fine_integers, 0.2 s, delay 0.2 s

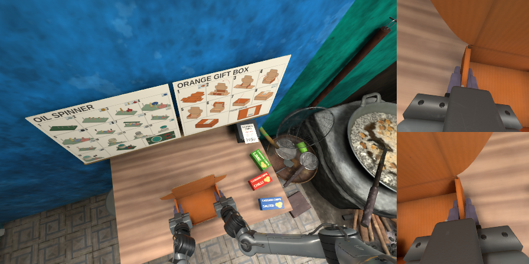R 272 -128 885, 67 8 -74, 11 -99 0, 14. L 249 85 883, 68 9 -73, 12 -99 0, 14. Base. Head -12 66. Camera 218 -12 1844, 40 -9 -91, -21 -98 0
27157,-12819,88525,-28848,-1616,-11172,1444,24874,8482,88298,-28720,-1767,-11362,1374,0,0,0,-2101,11508

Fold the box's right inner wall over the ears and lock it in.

27637,-13272,87025,-28440,-1691,-12072,978,25016,8494,87844,-28520,-1721,-11804,1007,12,-3,-2,-2098,11507
